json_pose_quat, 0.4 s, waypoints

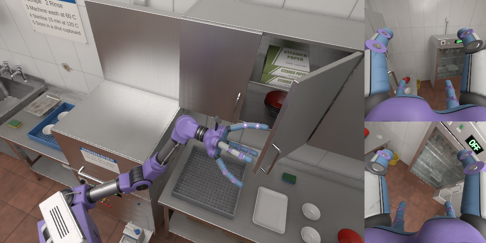R 465 -696 1533, 60 -62 -50, -77 -62 -15, 195, tips 0 -110 179, 109 0 179, 0 109 179, -109 0 179. L 717 -151 1757, 49 -87 2, -64 -34 69, 195, tips 0 110 179, 110 0 179, 0 -110 179, -110 0 179. Camera 250 -447 2427, 36 60 -72, 87 -49 3
{"right": {"position": [0.465, -0.696, 1.533], "rotation": [0.155, 0.765, -0.405, 0.477], "gripper": 0.195, "thumb": [0.000, -0.110, 0.179], "index": [0.109, 0.000, 0.179], "middle": [0.000, 0.109, 0.179], "ring": [-0.109, 0.000, 0.179]}, "left": {"position": [0.717, -0.151, 1.757], "rotation": [0.564, 0.692, -0.106, 0.438], "gripper": 0.195, "thumb": [0.000, 0.110, 0.179], "index": [0.110, 0.000, 0.179], "middle": [0.000, -0.110, 0.179], "ring": [-0.110, 0.000, 0.179]}}

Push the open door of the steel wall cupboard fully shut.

{"right": {"position": [0.466, -0.696, 1.533], "rotation": [0.155, 0.765, -0.404, 0.477]}, "left": {"position": [0.784, -0.228, 1.719], "rotation": [0.568, 0.679, -0.063, 0.460]}}
